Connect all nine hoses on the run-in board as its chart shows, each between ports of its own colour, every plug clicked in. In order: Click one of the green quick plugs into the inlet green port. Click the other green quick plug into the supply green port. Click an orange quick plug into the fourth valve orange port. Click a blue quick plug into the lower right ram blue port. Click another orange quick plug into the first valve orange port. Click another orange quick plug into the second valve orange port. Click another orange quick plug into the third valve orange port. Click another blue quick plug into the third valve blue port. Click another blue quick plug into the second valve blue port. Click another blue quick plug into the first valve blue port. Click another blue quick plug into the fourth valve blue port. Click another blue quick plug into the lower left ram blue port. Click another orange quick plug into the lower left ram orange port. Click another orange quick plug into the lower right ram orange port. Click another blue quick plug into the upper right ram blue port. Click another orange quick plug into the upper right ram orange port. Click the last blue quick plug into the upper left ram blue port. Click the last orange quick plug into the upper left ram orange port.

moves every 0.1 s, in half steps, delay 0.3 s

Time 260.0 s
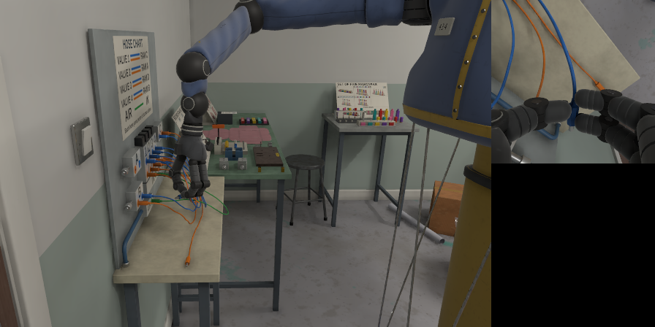C518 R457605502487599488568500427003t500486659i515511660m485513662e510476602

R466464528503540500500
R466464528502540499500
R466466528502540499500
R468468528501538502500
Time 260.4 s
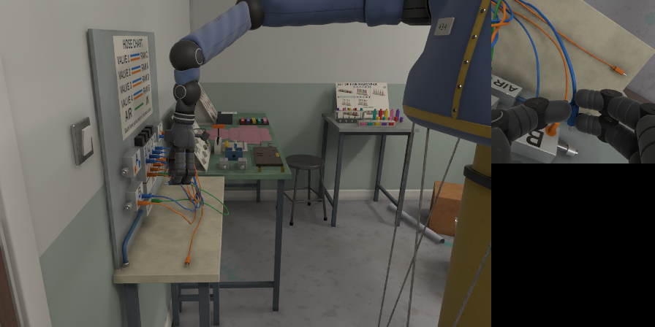C518 R449597510485599493540500408003t500486659i515511661m485513662e511472604

R466470522501532502500
R467476516500524500500
R469484509502516499500t500517489m500483490
R474492503503510500500t500514491i500489493m500485492
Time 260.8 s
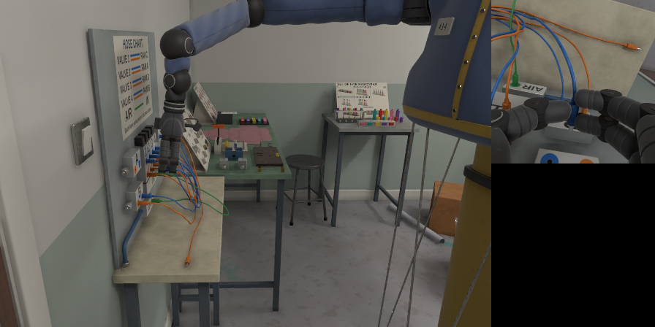C518 R441590516483599497514500401003t500486659i515511661m485513662e511470604

R482496497m500486492
R490498498i500489494
hold
hold
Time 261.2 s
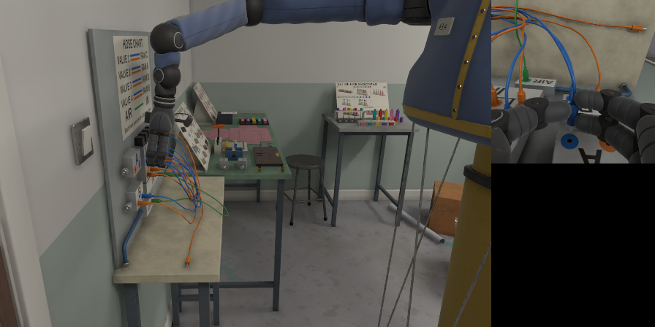C518 R435588517484599499506500400003t500486659i515511661m485513662e510470602

hold
hold
hold
hold
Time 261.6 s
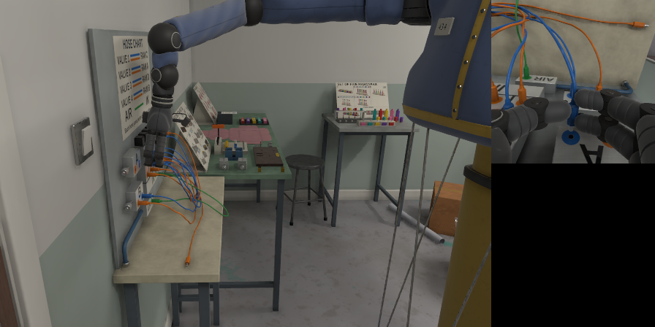C518 R434588518484599499506500400003t500486659i515511661m485513662e510470602

R502500496
R502498493
R503498495
Re497508493
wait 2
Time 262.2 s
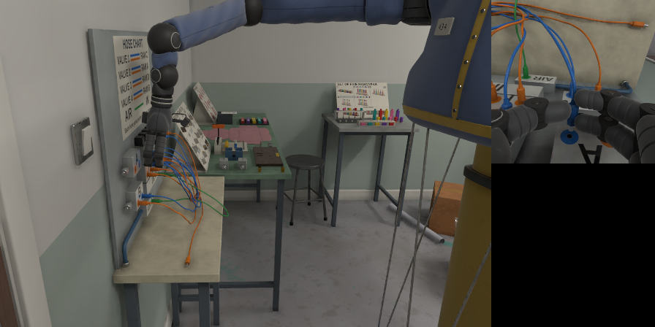C518 R434588517483599499506500400003t500486659i515511661m485513662e510470601

R500500497
R497500497499502498500
R495498497
R493498498
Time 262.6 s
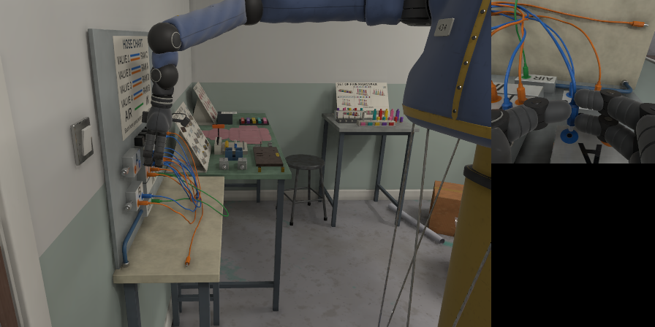C518 R433588517483599500506501400003t500486659i515511661m485513662e510469601

R492498499
R493498498
R495498497
R495498497
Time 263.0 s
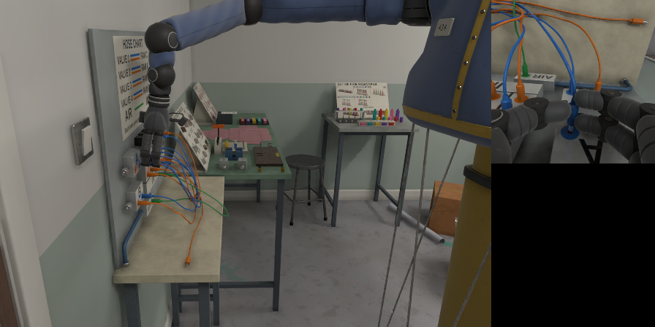C518 R431588517484599499505500400003t500486659i515511661m485513662e509469600

Rt500515491i500489493m500485492
Rt500516489i500487492m500484490
Rt500518488i500486491m500482490
Rt500519487i500485491m500482489
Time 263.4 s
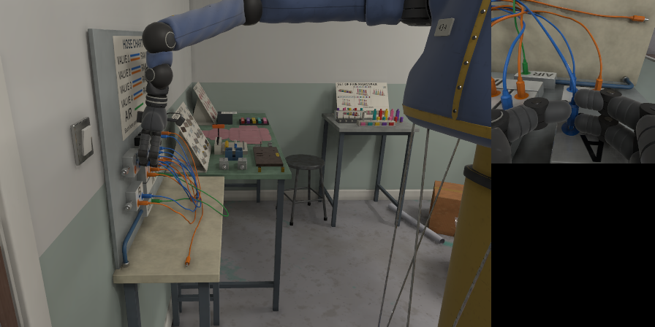C518 R430588517484599499505500400003t500486659i515511661m485513662e509469599

hold
R495498497
R490498498
R489498496
R486496496498502501500
R483496495
R485496497
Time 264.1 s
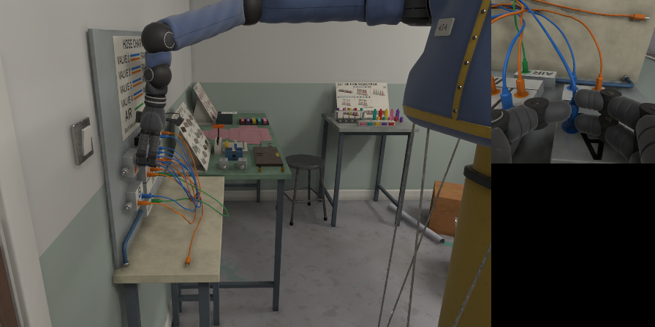C518 R429588517484599499505500400003t500486659i515511661m485513662e508469598

R488496497
hold
hold
R497496497
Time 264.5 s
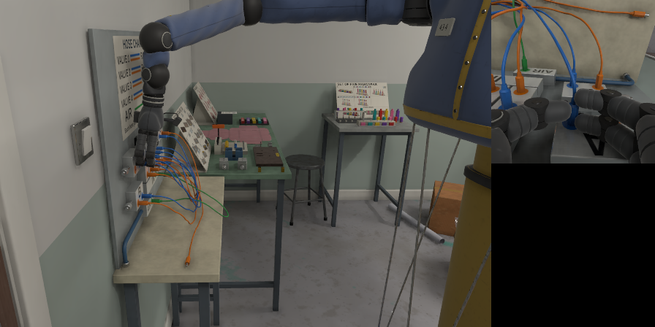C518 R428588517484599499505499400003t500487659i515511661m485513662e508470598

R505496496
R507496497t500513491i500490493m500487492
Rt500503496i500499497m500496496
Rt500496499i500506499m500503498
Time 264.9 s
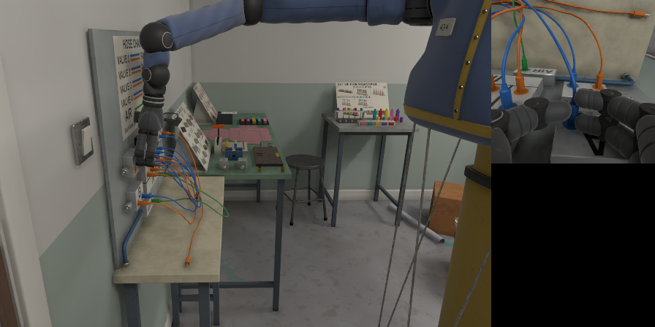C518 R428588517484599498505499400003t500487659i515511661m485513662e509470599

Rt500495499i500507499m500504498
Rt500494500i500507500m500505499
Rt500497500i500503500m500503500
hold
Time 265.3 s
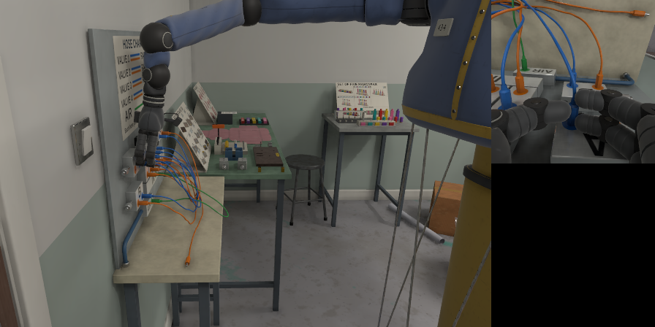C518 R428588517484599498505499400004t500486658i515512660m485513661e509470599

R503498497
R506488498
R510478497
R516480495500496500500
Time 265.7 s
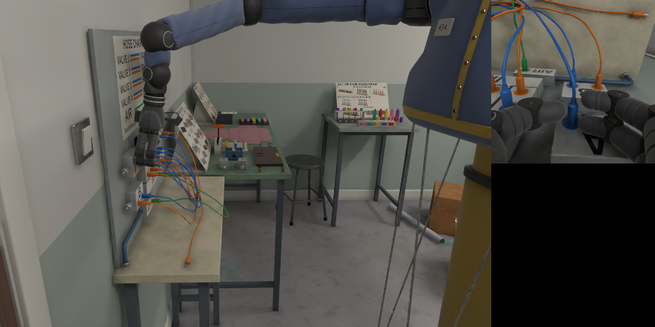C518 R428587517484599498505499400014t500481658i515518660m485517660e509469599

R518488491502490499500
R523492481502484499500e495502491
R529492469500478500500
R537492457500470500500
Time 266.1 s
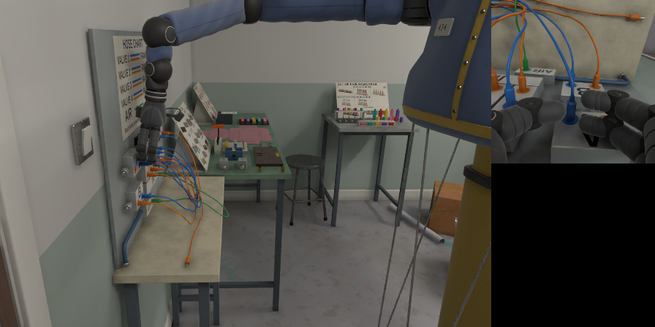C518 R430584516484599498508499400014t500481658i515518660m485517660e509468600

R547498450500464500500
R547508447500460500500
R544524449500460500500
R541538455500460500500
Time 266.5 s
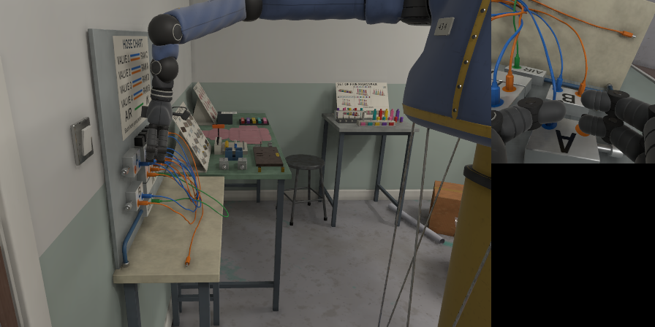C518 R436582510484599496525500403014t500481658i515518660m485517660e509466600

R537548460500460500500e492528483
R534556465500460500500
R532562467499460498500
R532566469499462498500
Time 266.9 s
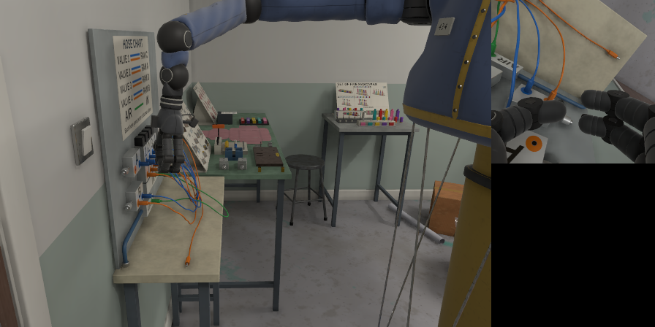C518 R444588500486599492552500414014t500481658i515518660m485517660e508468597

R529564469498462501500
R529566472498460501500
R527568473498460501500e493540475
R524570476500460500500
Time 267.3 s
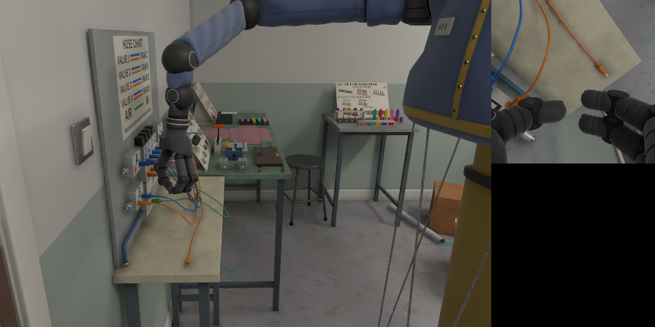C518 R450601493489599488574500433014t500481658i515518660m485517660e506473593

R522568477498460501500
R521572481497460500500
R521572481497460500500
R518570481498462501500e492542465
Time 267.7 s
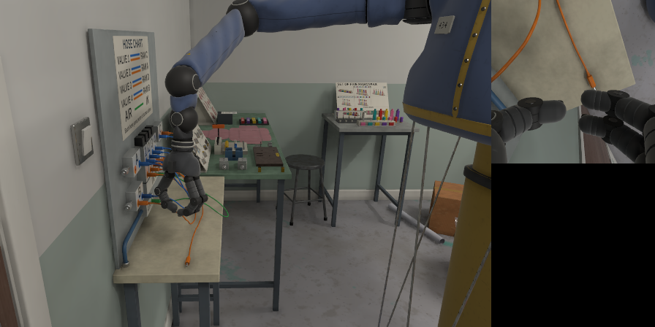C518 R455616488493599485591500458014t500481658i515518660m485517660e505479588

R519568482500464500500
R516558482501468502500
R514546486498472501500
R512534490498480501500
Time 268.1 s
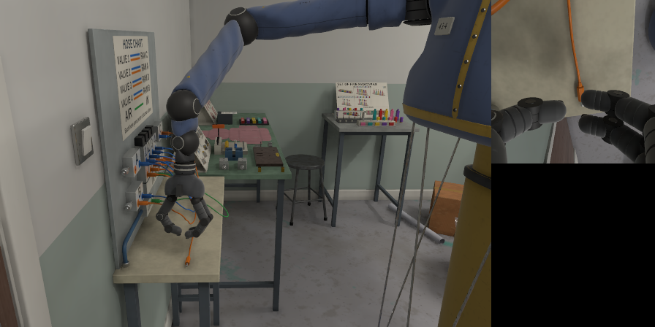C518 R459633484498599483599500488014t500481658i515518660m485517660e503487580

R509522495500488500500
R505510496
hold
R503500497
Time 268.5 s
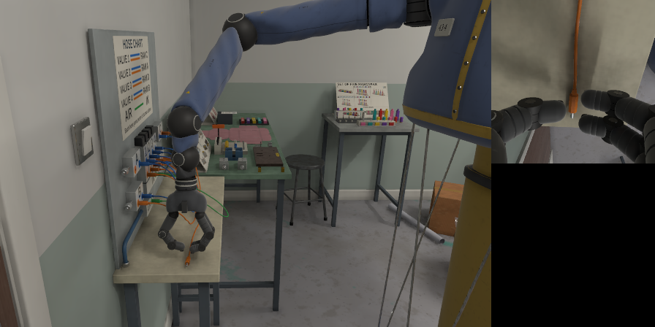C518 R461641482501598483600500503014t500481658i515518660m485517660e502490576

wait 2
R503504497500502500500
R502510496500504500500
R502514496
R503516495501504502500
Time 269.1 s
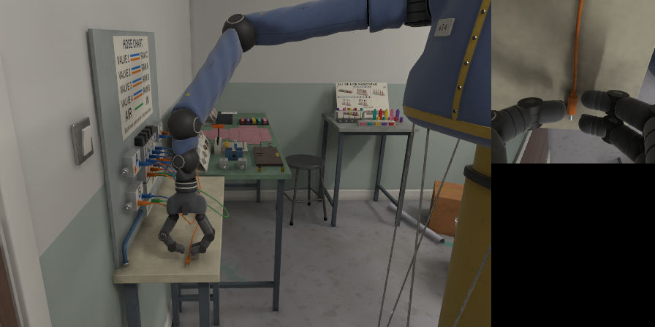C518 R461641482501599483600500504014t500481658i515518660m485517660e502491575

R505516496
R503516497
R502514499
R504514499
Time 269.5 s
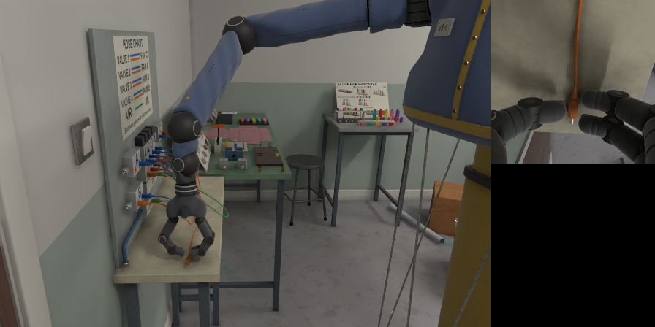C518 R461645481500599483600500502014t500481658i515518660m485517660e502494574

hold
hold
Ri500500501
Rt500506500i500497501m500495500
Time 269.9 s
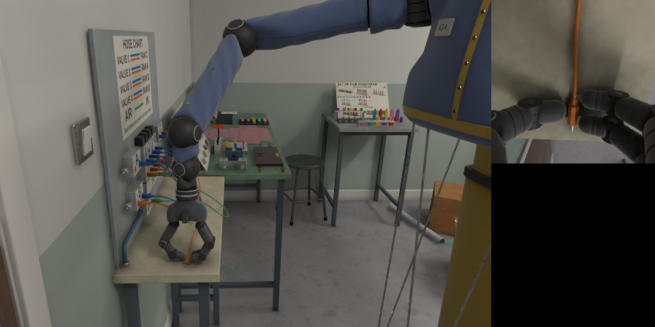C518 R461647481500599483600500502014t500481658i515517659m485517660e502496573

hold
Ri500496501m500495500
Rt500503500i500496501m500495500
Rt500498500i500496501m500501500
R502502499i500496501m500501500
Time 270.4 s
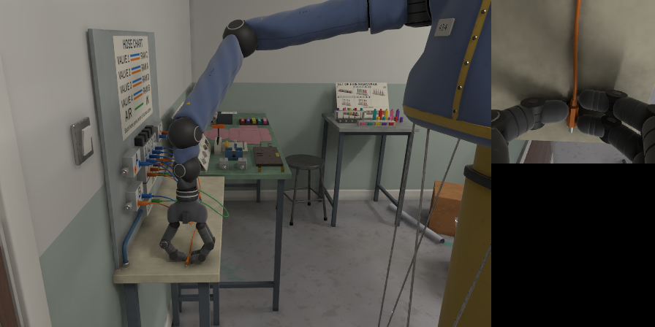C518 R461647481500599483600500501007t500485658i515515659m485514660e502496573

Rt500503498i500498499m500497498
hold
R503496497
R503486497
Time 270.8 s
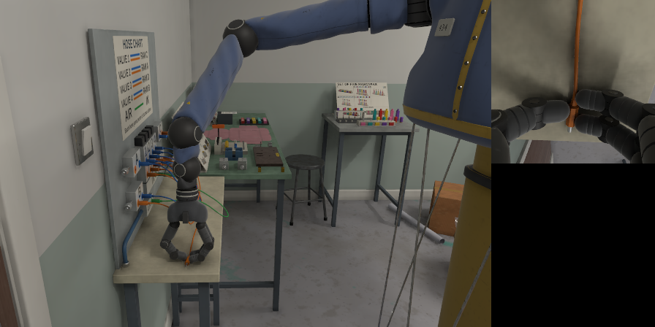C518 R461647481500599483600500501006t500484659i515511660m485514660e502496573

R503478497
R503474497m500496498e500494500
R503472497e500494500
R503468497t500504498i500498499m500495498e499492498
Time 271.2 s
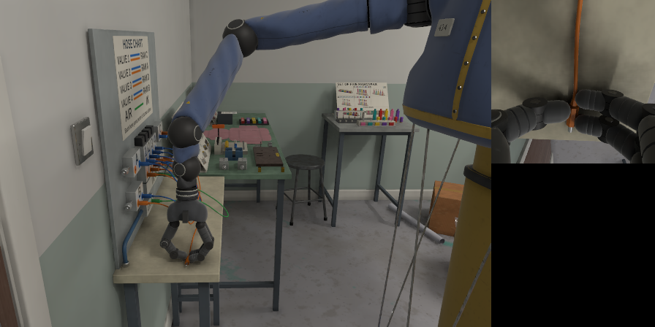C518 R461646481500599483600500501004t500485658i515512659m485513660e502495574

R503474497t500505498
R502486499i500497499m500494498
Rt500506497m500494497
Ri500496498m500493497
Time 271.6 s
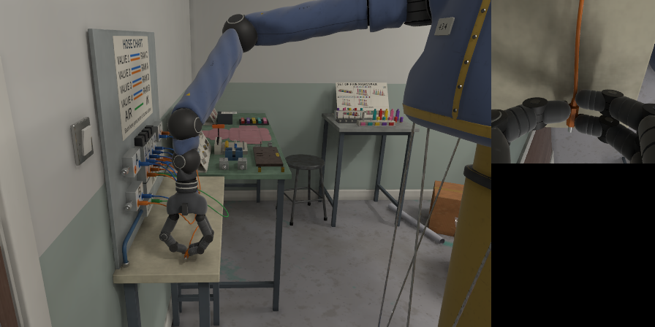C518 R461639481500599483600501501004t500486658i515512659m485513660e502490576

Rt500507496i500495498m500492496
hold
hold
R503494500500504500500t500509495i500495497m500491496
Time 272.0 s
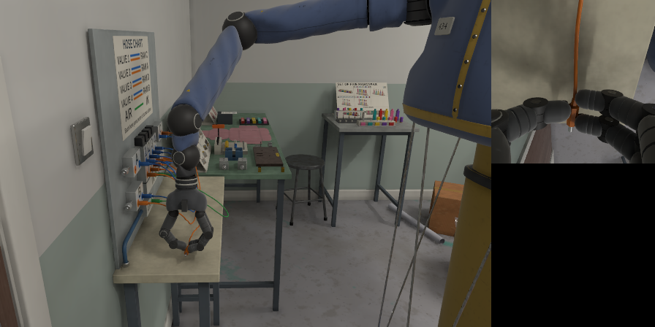C518 R461639481500599483600500501004t500486659i515511659m485513661e502489576

R501486502500508500500i500494497
R497476505500516500500t500510494m500490495
R493464508501524502500i500493496
R492452512501530502500
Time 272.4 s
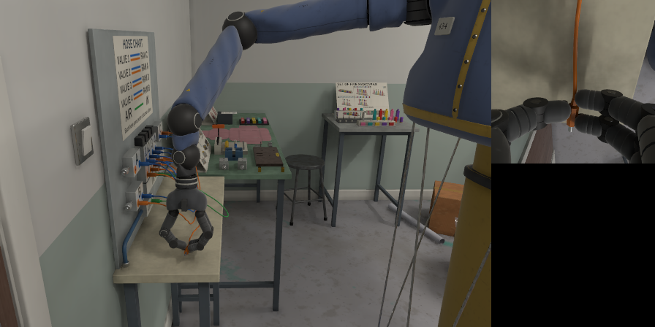C518 R461637482499599483600500499003t500486659i515511660m485513661e502489577

R490446513501536502500t500511493i500492496m500489494
R488442514501540502500t500512493
R487440516501540502500m500488494e506488523
R486440514501538502500t500513492i500491495m500488493e504484517
